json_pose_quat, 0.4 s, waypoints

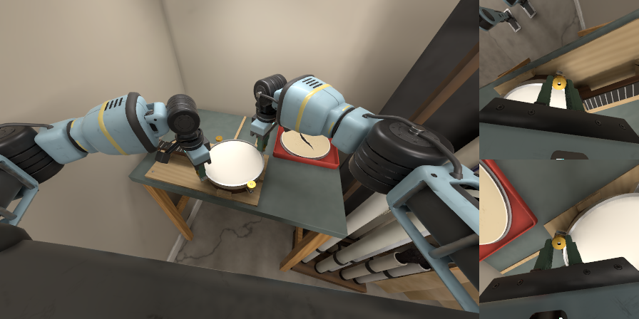R 616 -12 76, 0 0 -100, -89 46 0, 25. L 472 182 76, 0 0 -100, 73 69 0, 24. Base. Camera 164 10 501, 65 9 -75, 14 -99 0
{"right": {"position": [0.616, -0.012, 0.076], "rotation": [0.003, -0.522, 0.853, 0.001], "gripper": 0.025}, "left": {"position": [0.472, 0.182, 0.076], "rotation": [0.003, 0.395, 0.919, -0.001], "gripper": 0.024}, "base": [0.000, 0.000, 0.000]}

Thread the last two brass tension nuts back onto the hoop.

{"right": {"position": [0.616, -0.012, 0.073], "rotation": [-0.002, -0.072, 0.997, 0.001], "gripper": 0.015}, "left": {"position": [0.470, 0.184, 0.073], "rotation": [-0.004, 0.770, 0.638, -0.002], "gripper": 0.014}}
